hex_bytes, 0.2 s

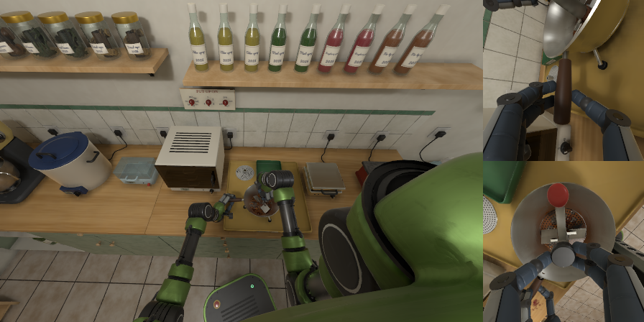R 106 782 412, 0 100 0, 58 0 -81, 24, tips 0 -23 144, 12 20 146, -12 17 145. L -50 841 410, 52 44 73, -2 86 -50, 17, tips 0 18 145, 12 -17 146, -12 -15 146. Base. Camera 1824, 0 78 62, 100 0 0

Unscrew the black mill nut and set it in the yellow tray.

7F57FD80A8028152B2ED38007F380180080B7F780080F805800800800800800800FD5800800800800800800800800800800800800
